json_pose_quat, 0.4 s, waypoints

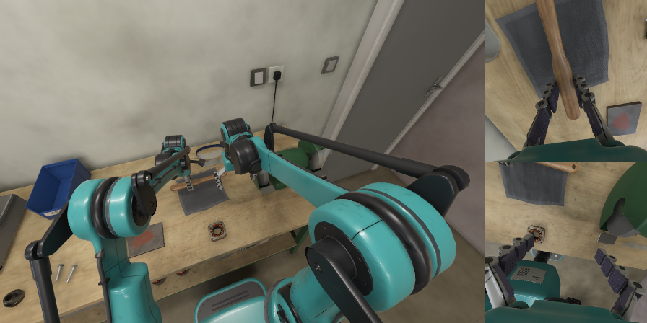R 456 -147 219, 0 0 -100, 0 -100 0, 116. L 612 36 84, 0 0 -100, -100 0 0, 28. Camera 49 -27 837, 61 -22 -76, -33 -94 0
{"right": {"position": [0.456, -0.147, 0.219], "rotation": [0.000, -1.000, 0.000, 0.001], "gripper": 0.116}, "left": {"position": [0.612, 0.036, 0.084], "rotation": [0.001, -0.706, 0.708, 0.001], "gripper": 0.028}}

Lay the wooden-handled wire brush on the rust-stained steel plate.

{"right": {"position": [0.455, -0.147, 0.219], "rotation": [0.000, -1.000, 0.000, 0.000]}, "left": {"position": [0.515, 0.169, 0.092], "rotation": [-0.001, -0.706, 0.708, 0.001], "gripper": 0.018}}
